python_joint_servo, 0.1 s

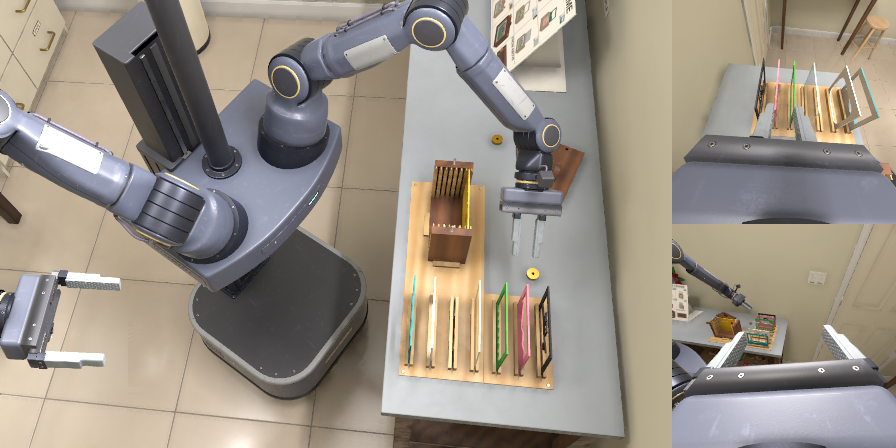R joints -7 -36 -56 98 35 88 78, 230 -433 1313, 78 59 -21, 62 -77 16, 110. L joints 3 48 -18 82 66 53 58, 623 173 992, 40 -71 -58, -87 -50 0, 28. Torso joints 580. Base. Camera 731 -474 2169, -33 36 -87, 80 60 -6
right.servo_j([-0.128, -0.637, -0.985, 1.703, 0.608, 1.533, 1.363])
right.gripper.move(0.110)
left.servo_j([0.060, 0.838, -0.320, 1.438, 1.150, 0.929, 1.007])
left.gripper.move(0.028)
torso.move(0.580)
base.move(0.000, 0.000, 0.000)

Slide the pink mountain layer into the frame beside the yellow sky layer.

right.servo_j([-0.129, -0.637, -0.986, 1.704, 0.608, 1.533, 1.363])
left.servo_j([0.034, 0.919, -0.303, 1.336, 1.165, 0.897, 1.059])
